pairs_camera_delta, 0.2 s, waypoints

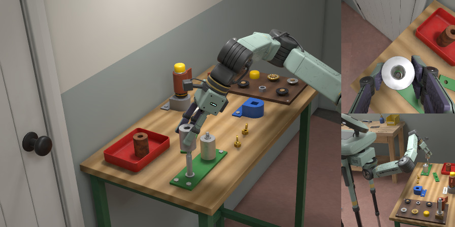R 44 55 1434, -48 81 34, -15 -46 88, 43. Base. Camera 867, -7 -88 -47

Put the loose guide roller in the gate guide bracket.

position x=+1 y=-2 z=+0 rotation rx=-0.3 ry=-0.2 rz=+0.3 grip=-10 | base forward=+0 left=+0 turn_left=+0.0
